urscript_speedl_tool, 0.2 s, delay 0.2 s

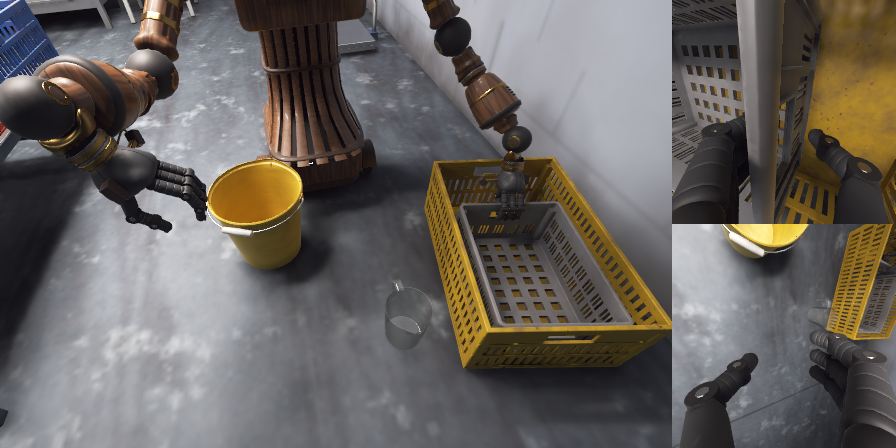R -288 409 404, 39 92 9, 89 -40 20, 60, tips 0 -40 145, 23 38 147, 0 38 147, -23 37 146. L 492 789 730, 0 91 -41, 3 41 91, 34, tips 0 38 145, 23 -14 142, 0 -14 142, -23 -14 142. Camera 915, -3 74 67, 100 5 0

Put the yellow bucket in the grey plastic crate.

speedl(in_tool([0.000, 0.000, 0.000, 0.00, 0.00, 0.00]), a=5) # right
rq_move(134) # right
set_thumb([0.000, 0.000, 0.000]) # right
set_index([0.000, 0.000, 0.000]) # right
set_middle([0.000, 0.000, 0.000]) # right
set_ring([0.000, 0.000, 0.000]) # right
speedl(in_tool([0.000, 0.000, 0.000, 0.00, 0.00, 0.00]), a=5) # left
rq_move(146) # left
set_thumb([0.000, 0.000, 0.000]) # left
set_index([0.000, -0.034, 0.007]) # left
set_middle([0.000, -0.034, 0.006]) # left
set_ring([0.000, -0.034, 0.006]) # left
